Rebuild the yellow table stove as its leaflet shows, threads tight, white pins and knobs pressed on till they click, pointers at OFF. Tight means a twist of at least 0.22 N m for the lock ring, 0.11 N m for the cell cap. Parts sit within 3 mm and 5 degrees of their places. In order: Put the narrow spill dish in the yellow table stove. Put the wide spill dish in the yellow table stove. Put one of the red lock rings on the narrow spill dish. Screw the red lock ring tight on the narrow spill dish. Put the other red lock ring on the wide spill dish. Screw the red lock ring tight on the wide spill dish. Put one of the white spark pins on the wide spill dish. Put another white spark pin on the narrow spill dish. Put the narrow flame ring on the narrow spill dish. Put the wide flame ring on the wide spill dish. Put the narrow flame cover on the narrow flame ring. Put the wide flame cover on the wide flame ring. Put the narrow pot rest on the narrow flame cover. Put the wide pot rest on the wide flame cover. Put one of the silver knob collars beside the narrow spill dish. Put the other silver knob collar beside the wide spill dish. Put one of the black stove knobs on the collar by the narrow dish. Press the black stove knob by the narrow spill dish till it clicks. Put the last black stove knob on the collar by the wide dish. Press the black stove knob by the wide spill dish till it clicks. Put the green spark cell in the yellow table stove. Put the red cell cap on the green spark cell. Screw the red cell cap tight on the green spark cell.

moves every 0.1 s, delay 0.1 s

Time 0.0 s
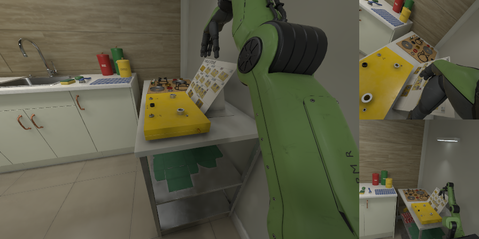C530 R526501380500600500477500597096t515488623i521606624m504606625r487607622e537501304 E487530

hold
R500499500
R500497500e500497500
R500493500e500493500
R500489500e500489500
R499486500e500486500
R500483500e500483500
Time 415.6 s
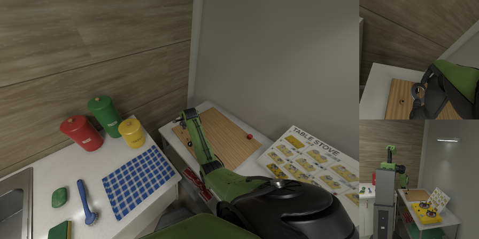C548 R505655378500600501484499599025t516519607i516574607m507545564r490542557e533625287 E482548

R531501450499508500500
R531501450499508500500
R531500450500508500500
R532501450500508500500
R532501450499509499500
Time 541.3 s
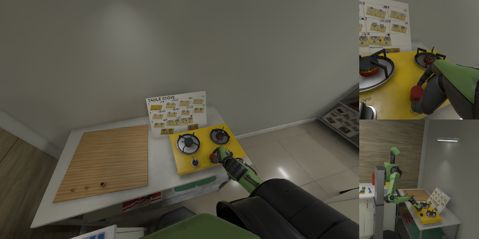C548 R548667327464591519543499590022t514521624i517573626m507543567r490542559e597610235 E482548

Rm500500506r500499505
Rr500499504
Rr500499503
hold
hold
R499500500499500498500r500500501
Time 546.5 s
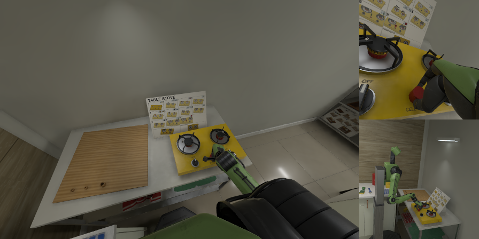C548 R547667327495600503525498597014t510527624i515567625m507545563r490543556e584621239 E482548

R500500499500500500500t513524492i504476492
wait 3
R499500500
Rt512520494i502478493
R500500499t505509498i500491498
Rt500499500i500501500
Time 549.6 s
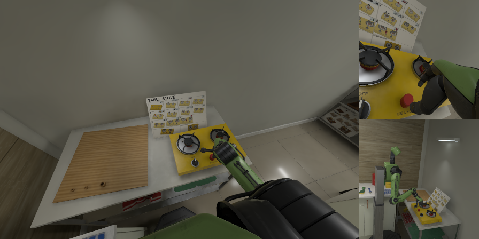C548 R547652327500600500535500594026t515518624i515575626m506543574r490540566e584621246 E482548

hold
hold
R499491504500502500500t500494500i500506500
R498481508500505500500t500488500i500512500
R496473512500507500500
R496471514500508500500
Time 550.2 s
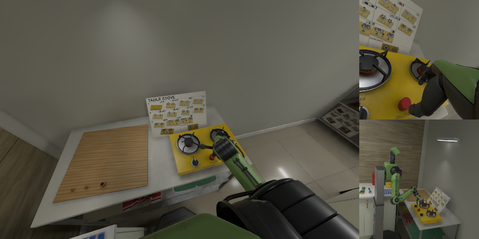C548 R547647329500600500539500592037t515511625i515583626m506543574r490540566e582622250 E482548

R497473513500506500500
R498479509500505500500
R499488505
R500495502
hold
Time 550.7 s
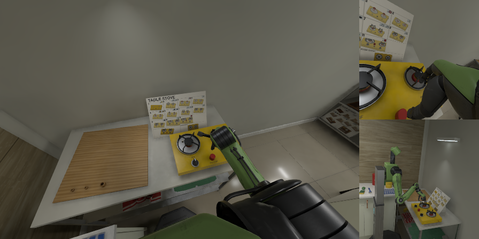C548 R545637334500600500547500588044t515506624i515587626m506543574r490540566e576624261 E482548

hold
hold
hold
hold
hold
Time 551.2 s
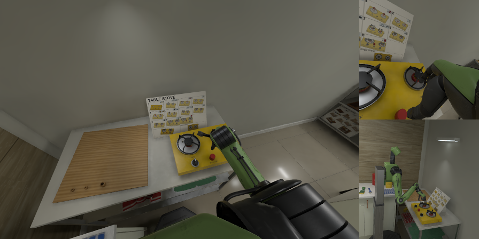C548 R546636334500600500547500588044t515506624i515587626m506543574r490540566e576624262 E482548

hold
hold
hold
hold
hold
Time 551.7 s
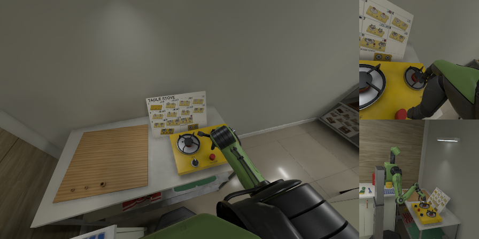C548 R546636334500600500547500588044t515506624i515587626m506543574r490540566e576624262 E482548

done
